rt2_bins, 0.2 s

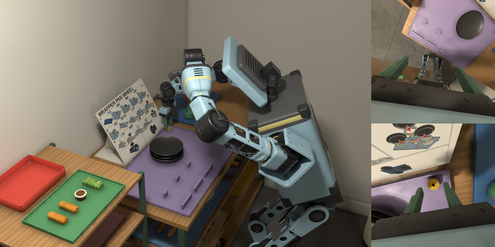R 594 -377 872, 0 0 -100, -35 -94 0, 47. L 425 76 1266, 0 0 -100, 0 -100 0, 110. Base. Camera 286 1674 2193, 9 -84 -54, -99 -10 0

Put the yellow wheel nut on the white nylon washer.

0 129 128 117 128 128 128 147 128 128 128 128 128 128 0 128 128 128
